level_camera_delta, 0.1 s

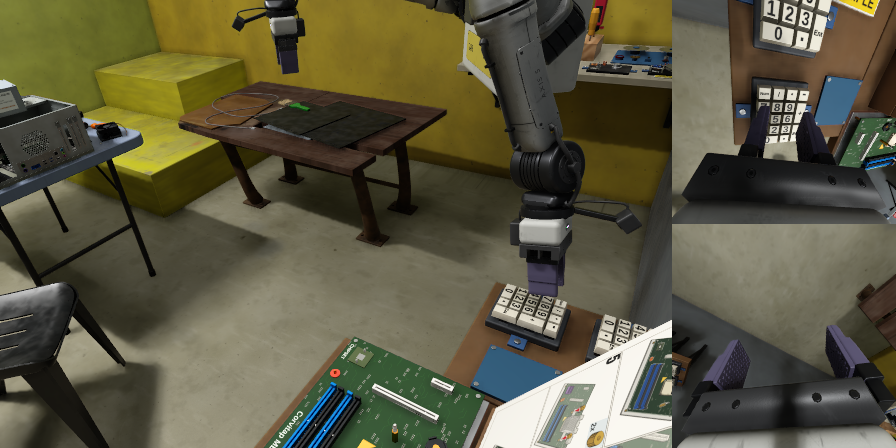R -135 251 1104, -1 100 -1, -20 1 98, 94. L 281 461 518, 3 94 -34, -57 -26 -78, 35. Base. Camera 1338, -4 54 84, 100 8 0

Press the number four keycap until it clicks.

R500500500 L502467507500500500535 B500500500
